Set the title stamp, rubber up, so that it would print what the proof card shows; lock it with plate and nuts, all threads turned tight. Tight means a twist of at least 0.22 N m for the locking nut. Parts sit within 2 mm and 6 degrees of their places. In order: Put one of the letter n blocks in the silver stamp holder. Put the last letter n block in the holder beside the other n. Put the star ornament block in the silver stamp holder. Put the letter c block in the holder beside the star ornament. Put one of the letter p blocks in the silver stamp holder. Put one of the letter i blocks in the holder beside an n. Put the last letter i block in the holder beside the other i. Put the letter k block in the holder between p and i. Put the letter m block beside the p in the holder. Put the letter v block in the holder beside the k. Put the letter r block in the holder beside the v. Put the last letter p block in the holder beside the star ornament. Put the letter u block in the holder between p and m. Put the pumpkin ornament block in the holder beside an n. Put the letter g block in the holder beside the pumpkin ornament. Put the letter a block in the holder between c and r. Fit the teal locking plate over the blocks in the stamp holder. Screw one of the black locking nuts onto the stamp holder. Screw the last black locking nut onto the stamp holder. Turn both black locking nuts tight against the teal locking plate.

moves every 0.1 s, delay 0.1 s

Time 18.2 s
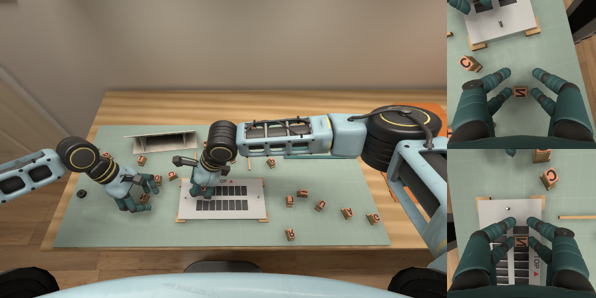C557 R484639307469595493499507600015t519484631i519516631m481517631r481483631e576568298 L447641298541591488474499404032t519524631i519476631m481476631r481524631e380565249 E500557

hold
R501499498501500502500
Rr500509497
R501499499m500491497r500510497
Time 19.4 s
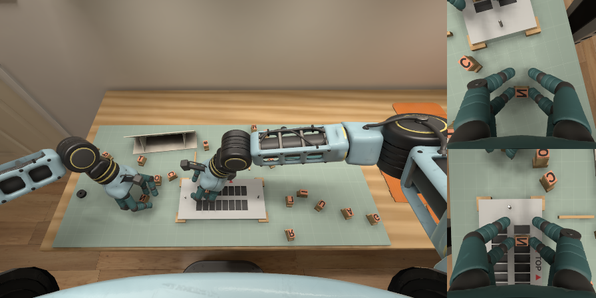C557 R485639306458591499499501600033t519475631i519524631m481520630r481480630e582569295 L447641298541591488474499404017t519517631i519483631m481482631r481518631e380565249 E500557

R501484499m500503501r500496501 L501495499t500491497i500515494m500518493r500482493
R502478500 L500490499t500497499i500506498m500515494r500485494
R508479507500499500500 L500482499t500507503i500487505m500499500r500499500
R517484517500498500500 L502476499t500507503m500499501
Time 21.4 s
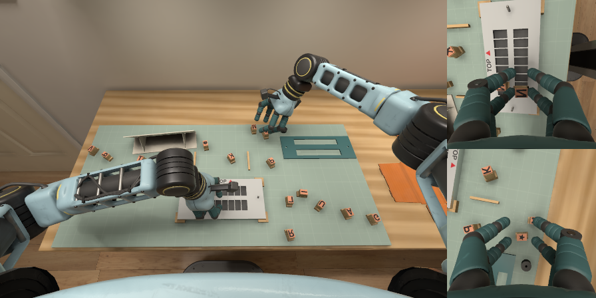C557 R536632359459591491480501598034t519475631i519525631m481524631r481475631e587564295 L495631293524596510499510401016t519516631i519484631m481483631r481517631e408590271 E500557

hold
Lm500507498
R499500498 L499500500
hold
L499500500r500493497
Lm500508498
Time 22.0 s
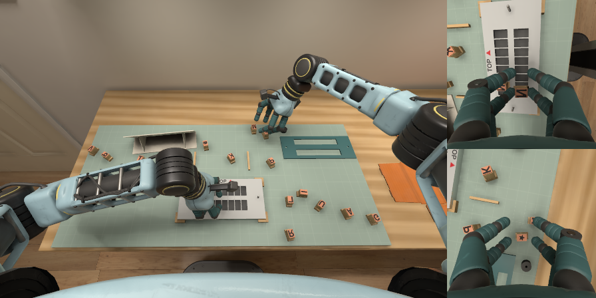C557 R536632359459591491480500598034t519475631i519525631m481524631r481475631e587564295 L494632293525596510499510401016t519516631i519484631m481483631r481517631e407590271 E500557

hold
Lr500493498
Lm500508498
R500500499t500501500i500499500r500501500 L499503500
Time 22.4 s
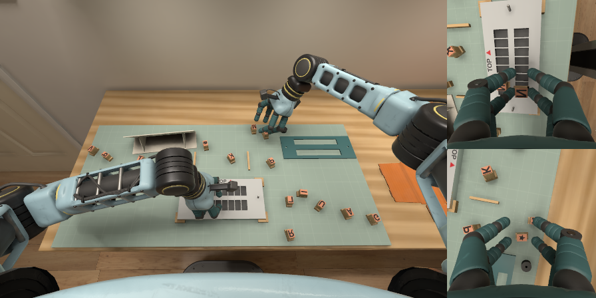C557 R536632359459591491480500598034t519475631i519525631m481524631r481475631e587564295 L494632294525596510499510401016t519516631i519484631m481483631r481517631e407590271 E500557

R500502499 L498510501501499501500m500508498r500492498
R500506499500499500500 L498515501
R500509499 L498516501m500508498
R500511499500498500500 L498513500r500491497
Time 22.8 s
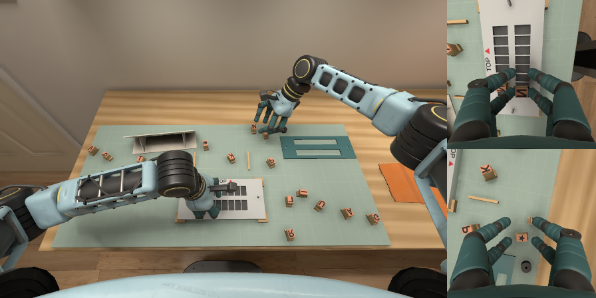C557 R536634359459591491479500598032t519476631i519524631m481524631r481476631e587564295 L494635294524597511500511401016t519516631i519484631m481483632r481517631e407591270 E500557

R500511499 L499510500m500509497
R500511499 L501506498
R500510499 L502503497
R500509498 L502501497499499497500r500490497
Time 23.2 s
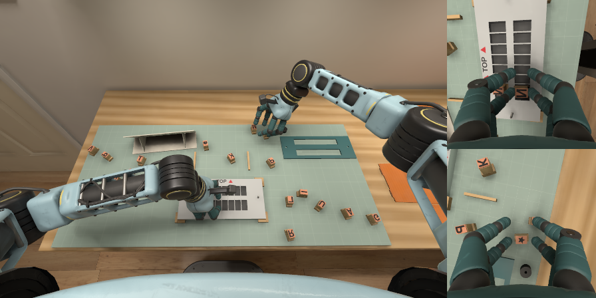C557 R536637359459591490478501597032t519476631i519524631m481524631r481476631e585566295 L494638294524597511500511401016t519516631i519484631m481483632r481517631e407592269 E500557

R500508498 L499501499497499493500
R500506499 L496503500494500489500
R499504499 L494504502491500485500m500509496
L493504503491500485500m500510496
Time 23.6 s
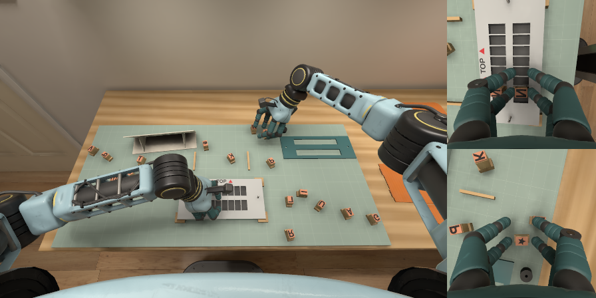C557 R536640359459591490478501597032t519476631i519524631m481524631r481476631e583568295 L493639294531595507501507400016t519516631i519484631m481483632r481516631e405591267 E500557

hold
hold
Lm500511496
hold
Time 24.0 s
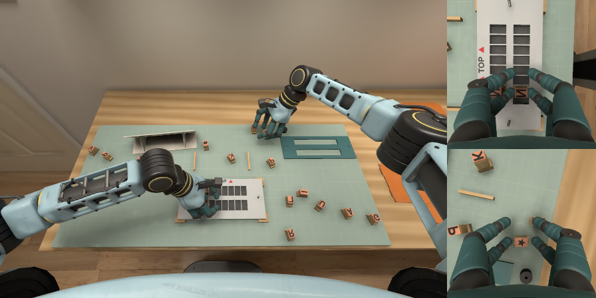C557 R536641359459591490478500597032t519476631i519524631m481524631r481476631e583568295 L492640295542591501502500400016t519516631i519484631m481483631r481516631e400589263 E500557

Lr500490497
Rt500505500i500495500m500496500r500504500 Lt500506501i500493501m500504497r500497498
R500500499 Lt500511500i500489500m500498497r500503498
Rt500505500i500495500m500496500r500504500 L500499499i500490500m500497497r500505498
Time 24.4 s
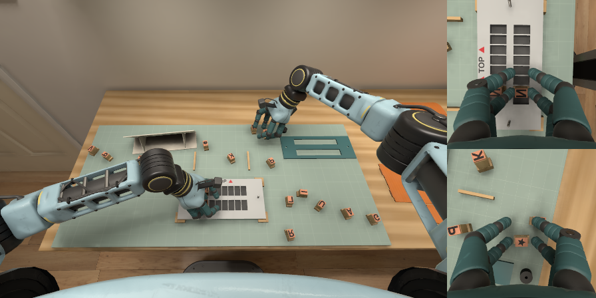C557 R536641359459591490478501597028t519478631i519522631m481523631r481477631e583568295 L492640295542591501502500400021t519519631i519481631m481483631r481517631e400589263 E500557

Rt500504500i500495500m500496500r500504500 L500498499m500496499r500506499
Rt500503500m500496500r500504500 L500497499t500502500m500494501r500506500
Rt500501500i500499500m500498500r500501500 L500495499m500493502r500506501
Rt500505499i500494498m500494499r500505499 L500492499
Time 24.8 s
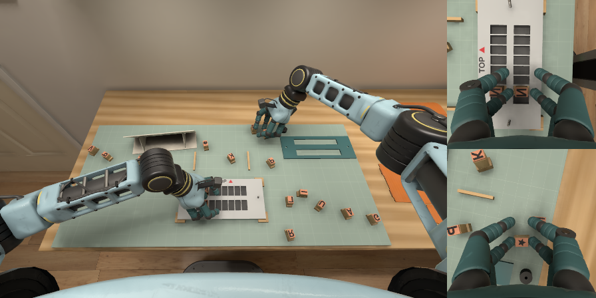C557 R536641359459591490478501597018t519483631i519517631m481519631r481482631e583568295 L492639295542591501502500400037t519527631i519473631m481478629r481523630e400589263 E500557

R500495498t500508497i500489496m500489496r500511496 L500484499r500503501
R500490498t500509496i500486494m500487495r500513495e503493501 L500478500500499500500m500498501e497492507
R500482499t500497501i500503502m500499501r500502501e506489501 L497478503500493500500
R500476498i500507503m500499501e508488501 L493483507500485500500
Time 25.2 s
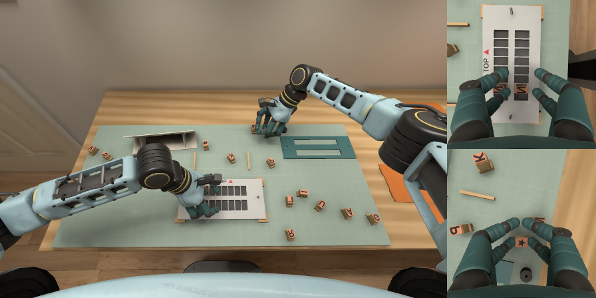C557 R536639359459591490478500597000t519491628i519507627m481517630r481483630e584567295 L492634295542591501503500400038t519527631i519473631m481473631r481527631e399588264 E500557

R497471489501500500500e519487497 L486490513500471500500
R492470478502502499500m500497500e529485491 L479495519501458500500
R485478458503503498500r500503499e538485485 L473498524501446500500
R479488441503505496500m500496499 L468499528501438500500
